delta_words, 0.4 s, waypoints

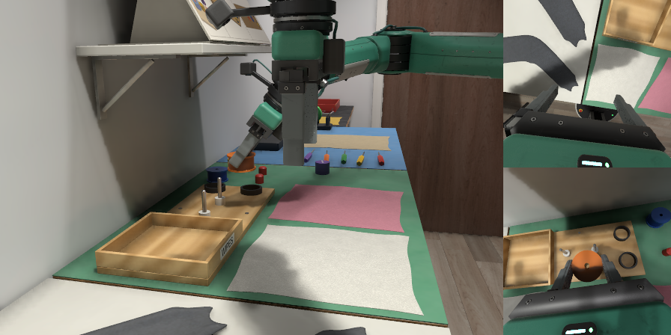R -25 193 860, -59 80 13, 22 0 98, 53. L 56 99 507, 0 100 0, 24 0 97, 110. Base. Camera 313, 0 24 97, 100 2 0

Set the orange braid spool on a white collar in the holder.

R left 62 down 4 near 51 cw 2 close 10 L near 1 tipaway 0 B500500500
